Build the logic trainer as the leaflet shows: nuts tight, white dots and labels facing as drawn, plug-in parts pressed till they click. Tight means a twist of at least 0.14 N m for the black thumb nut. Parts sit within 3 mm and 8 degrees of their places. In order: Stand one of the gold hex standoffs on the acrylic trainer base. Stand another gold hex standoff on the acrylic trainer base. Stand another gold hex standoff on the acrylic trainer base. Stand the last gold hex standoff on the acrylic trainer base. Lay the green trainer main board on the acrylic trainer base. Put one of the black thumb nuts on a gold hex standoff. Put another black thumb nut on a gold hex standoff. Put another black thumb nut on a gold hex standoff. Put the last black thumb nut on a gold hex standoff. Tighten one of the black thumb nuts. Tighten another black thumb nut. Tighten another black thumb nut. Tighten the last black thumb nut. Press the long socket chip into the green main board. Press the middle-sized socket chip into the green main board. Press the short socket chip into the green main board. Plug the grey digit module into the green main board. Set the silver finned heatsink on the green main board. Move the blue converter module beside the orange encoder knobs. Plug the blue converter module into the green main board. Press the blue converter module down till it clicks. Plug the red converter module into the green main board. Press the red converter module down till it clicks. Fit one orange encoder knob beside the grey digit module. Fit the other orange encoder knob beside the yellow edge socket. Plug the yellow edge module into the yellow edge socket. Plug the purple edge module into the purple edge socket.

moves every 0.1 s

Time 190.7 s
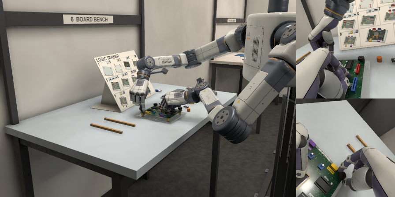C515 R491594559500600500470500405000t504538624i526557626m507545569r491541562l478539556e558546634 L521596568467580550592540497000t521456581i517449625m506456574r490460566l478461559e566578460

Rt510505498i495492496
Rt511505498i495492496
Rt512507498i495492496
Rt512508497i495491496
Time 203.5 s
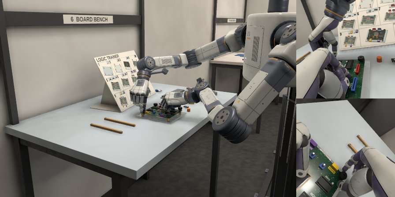C515 R492595559500600500470500405013t513527624i518565626m507545569r491541562l478539556e559546634 L521596568467580550592540497000t521456581i517449625m506456574r490460566l478461559e566578460

Rt486506500i513495500
Rt489508500i509493499
Rt497509500i503492499
Rt505510500i497489498
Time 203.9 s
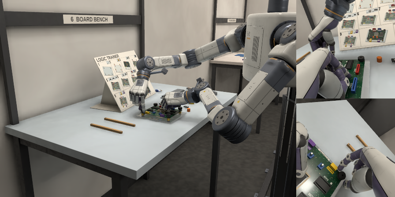C515 R491594558500600500470500405002t502536624i529560626m507545569r491541562l478539556e558546634 L520596568467580550592540497000t521456581i517450625m506456574r490460566l478461559e566578460

Rt509511499i494487497
Rt509506500i494489497
Rt509504499
Rt510504499i496492497
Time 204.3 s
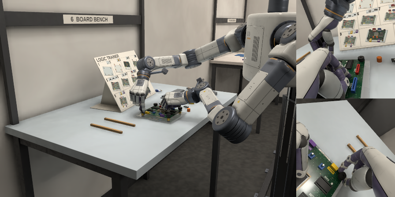C515 R492594559500600500470500405000t504537624i526557626m507545569r491541562l478539556e558546634 L521596568467580550592540497000t521456581i517449625m506456574r490460566l478461559e566578460

Rt511505498i496492496
Rt511506498i495492496
Rt511507498i494492496
Rt512508497
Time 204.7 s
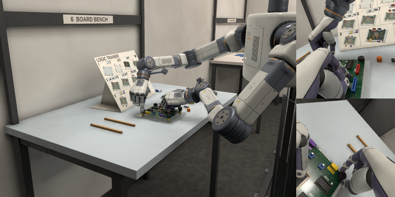C515 R491595559500600500470500405003t508534624i520560626m507545569r491541562l478539556e558546634 L521596568467580550592540497000t521456581i517449625m506456574r490460566l478461559e566578460

Ri496490496
Rt510510497i498489497
Rt505498500i498501500
Rt504495500i499504500
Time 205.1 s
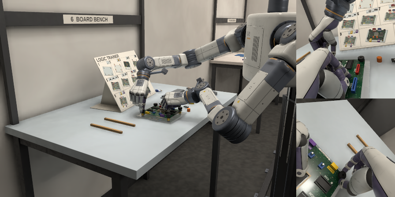C515 R491595559500600500470500405007t514531624i515562626m507545569r491541562l478539556e559546634 L520596568467580550592540497000t521456581i517449625m506456574r490460566l478461559e566578460

Rt503494500i500505500
Rt499496500i503503500
Rt491500500i508500500
Rt486504500i512496500
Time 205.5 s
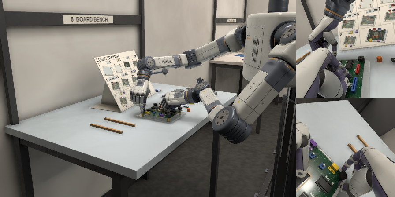C515 R492595559500600500470500405012t510527624i521565626m507545569r491541562l478539556e559546634 L521596568467580550592540497000t521456581i517449625m506456574r490460566l478461559e566578460

Rt487507500i512493500
Rt494508500i506493500
Rt502509499i499490498
Rt508511499i494487497
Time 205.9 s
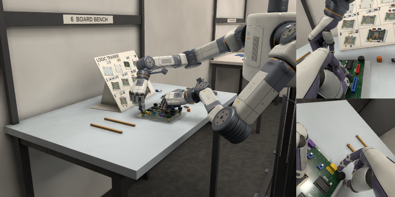C515 R491594558500600500470500405000t503537624i529559626m507545569r491541562l478539556e558546634 L520596568467580550592540497000t521456581i517449625m506456574r490460566l478461559e566578460

Rt509510499i494487496
Rt509505500i495490497
Ri495492497
Rt510505499
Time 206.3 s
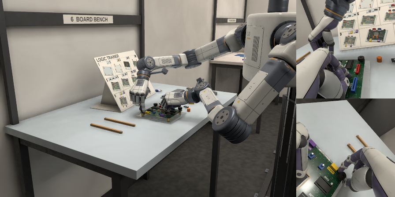C515 R492594558500600500470500405000t504537624i525558626m507545569r491541562l478539556e558546634 L521596568467580550592540497000t521456581i517449625m506456574r490460566l478461559e566578460

Rt511505498i495492496
Rt512506497i495492496
Rt512507497i495491496
Rt511508497i495490496
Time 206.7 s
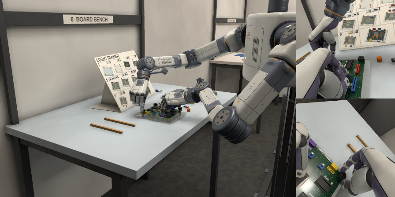C515 R491595559500600500470500405004t509533624i519561626m507545569r491541562l478539556e558546634 L520596568467580550592540497000t521456581i517449625m506456574r490460566l478461559e566578460

Rt510510497
Rt509510497i499489497
Rt504497500i499503500
Rt503494500i499505500
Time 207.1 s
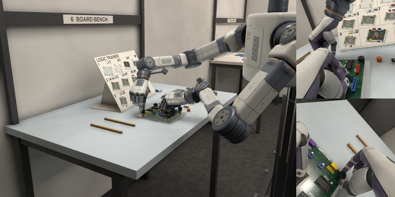C515 R491595559500600500470500405008t514531624i515563626m507545569r491541562l478539556e559546634 L520596568467580550592540497000t521456581i517449625m506456574r490460566l478461559e566578460

Rt501494500i501504500
Rt495497500i506502500
Rt488502500i511498500
Rt486507500i513494500
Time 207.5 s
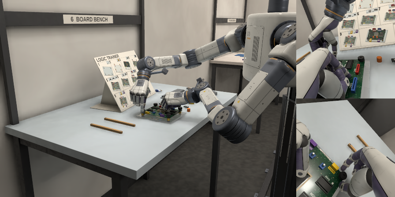C515 R492595559500600500470500405011t507528624i524564626m507545569r491541562l478539556e559546634 L521596568467580550592540497000t521456581i517449625m506456574r490460566l478461559e566578460

Rt491508500i509493500 Li499496500
Rt499509500i502492499
Rt506510499i496488497
Rt509511499i493487496
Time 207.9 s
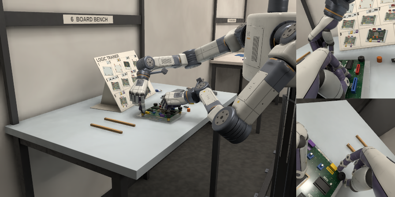C515 R491594558500600500470500405000t504538624i529559626m507545569r491541562l478539556e558546634 L520596568467580550592540497000t521456581i517450625m506456574r490460566l478461559e566578460

Rt509505500i494489497
hold
Rt510505499i496492497
Rt510505498i495492496
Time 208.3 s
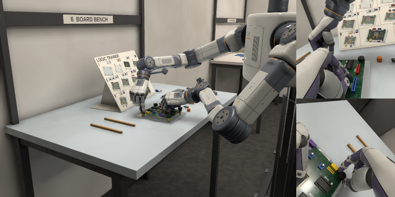C515 R491594559500600500470500405000t505537624i525558626m507545569r491541562l478539556e558546634 L520596568467580550592540497000t521456581i517450625m506456574r490460566l478461559e566578460

Rt511506498i494492496
Rt512507497i494492496
Rt512508497i495491496
Rt511509497 Li498495501
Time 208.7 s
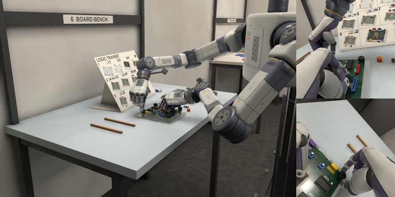C515 R491595559500600500470500405005t511533624i517561626m507545569r491541562l478539556e558546634 L520596568467580550592540497000t521456581i517450625m506456574r490460566l478461559e566578460

Ri499489497
Rt504498500i498501500
Rt504495500i499504500
Rt503494500i499505500
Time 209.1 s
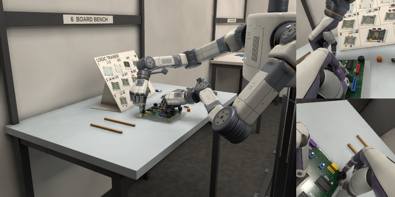C515 R492595559500600500470500405010t515529624i515564626m507545569r491541562l478539556e559546634 L521596568467580550592540497000t521456581i517449625m506456574r490460566l478461559e566578460

Rt498496500i504503500
Rt490500500i509500500
Rt486505500i513495500
Rt488507500i511493500
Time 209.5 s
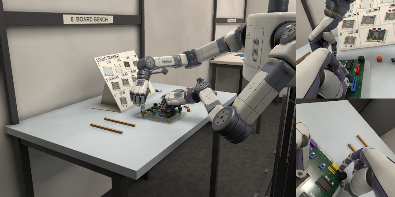C515 R492595559500600500470500405009t504529624i527563626m507545569r491541562l478539556e559546634 L521596568467580550592540497000t521456581i517449625m506456574r490460566l478461559e566578460

Rt495508500i504492499
Rt504510500i498490498
Rt509511499i494487497
Rt510507499i494489497
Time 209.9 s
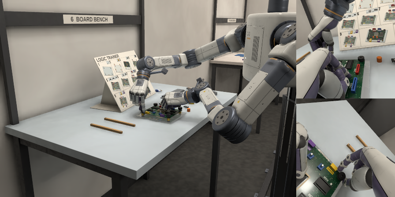C515 R491594559500600500470500405000t504538624i527557626m507545569r491541562l478539556e558546634 L521596568467580550592540497000t521456581i517449625m506456574r490460566l478461559e566578460

hold
Rt509505499i495492497
Rt510505499
Rt511505498i495492496
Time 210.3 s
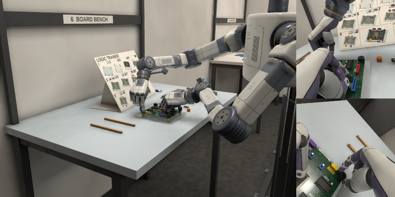C515 R492594559500600500470500405001t505536624i524558626m507545569r491541562l478539556e558546634 L521596568467580550592540497000t521456581i517449625m506456574r490460566l478461559e566578460

Rt512506498i495492496
Rt512507497i495491496
Rt511509497i496490496
Rt510510497
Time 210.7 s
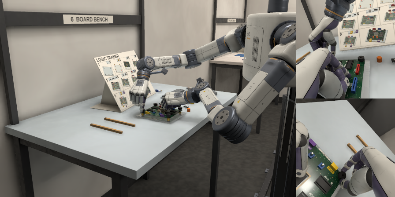C515 R491595559500600500470500405005t512533624i517561626m507545569r491541562l478539556e558546634 L520596568467580550592540497000t521456581i517449625m506456574r490460566l478461559e566578460

Rt505498500i497501500
Rt504496500i498503500
Rt503494500i499505500
Rt500496500i502503500
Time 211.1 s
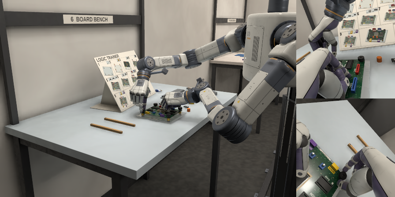C515 R492595559500600500470500405012t516528624i515565626m507545569r491541562l478539556e559546634 L521596568467580550592540497000t521456581i517449625m506456574r490460566l478461559e566578460

Rt493499500i507501500
Rt487504500i512497500
Rt486507500i512494500
Rt492508500i507493500
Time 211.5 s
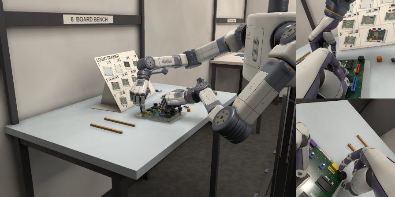C515 R492595559500600500470500405007t502531624i528562626m507545569r491541562l478539556e559546634 L521596568467580550592540497000t521456581i517449625m506456574r490460566l478461559e566578460

Rt500509500i500491499
Rt507511499i495488497
Rt510510498i494487496
Rt509505499i495490497
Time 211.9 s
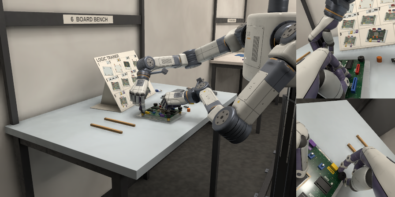C515 R492595559500600500470500405000t503539624i527557626m507545569r491541562l478539556e558546634 L521596568467580550592540497000t521456581i517449625m506456574r490460566l478461559e566578460

Rt509504499
Rt510504499i495492497
Rt511505499
Rt511506498i494492496
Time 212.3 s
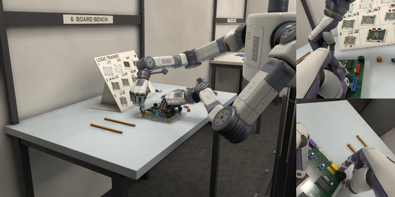C515 R492595559500600500470500405001t506535624i523559626m507545569r491541562l478539556e558546634 L521596568467580550592540497000t521456581i517449625m506456574r490460566l478461559e566578460

Rt512507498i495491496
Rt512508497i495490496
hold
Rt509510497i499489497
